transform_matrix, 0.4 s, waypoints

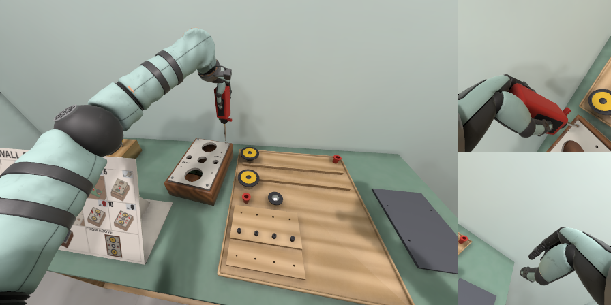R 520 -475 314, 34 -6 -94, 92 -18 34, 9, tips 13 24 104, 13 55 106, 5 37 62. L 731 117 274, -1 0 -100, -97 26 1, 36, tips 13 -14 104, 18 -63 105, 4 -63 105. Base. Head 9 29. Camera 209 11 521, 73 13 -67, 15 -99 -4
right matrix: 0.195 0.922 0.335 0.520 0.981 -0.185 -0.063 -0.475 0.004 0.341 -0.940 0.314; gripper: 0.009; thumb: 0.013 0.024 0.104; index: 0.013 0.055 0.106; middle: 0.005 0.037 0.062
left matrix: -0.258 -0.966 -0.013 0.731 -0.966 0.258 -0.001 0.117 0.004 0.012 -1.000 0.274; gripper: 0.036; thumb: 0.013 -0.014 0.104; index: 0.018 -0.063 0.105; middle: 0.004 -0.063 0.105
base: 0.000 0.000 0.000
head: 0.152 0.500

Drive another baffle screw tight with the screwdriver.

right matrix: 0.194 0.921 0.336 0.520 0.981 -0.184 -0.063 -0.475 0.004 0.342 -0.940 0.315; thumb: 0.012 0.023 0.105
left matrix: -0.257 -0.966 -0.001 0.735 -0.966 0.257 0.002 0.118 -0.002 0.002 -1.000 0.272; gripper: 0.020; thumb: 0.015 -0.041 0.097; index: 0.017 -0.047 0.101; middle: 0.004 -0.050 0.100
